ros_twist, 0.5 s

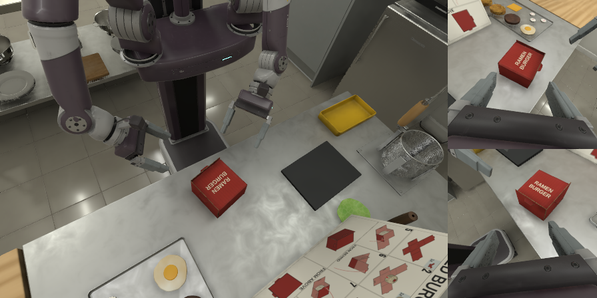R 386 -253 132, 29 65 -71, 91 -41 0, 94. L 440 -42 143, 46 -65 -60, -81 -58 1, 94. Base. Camera 744 -300 714, -43 29 -85, 47 88 6

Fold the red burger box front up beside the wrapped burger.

finished: true
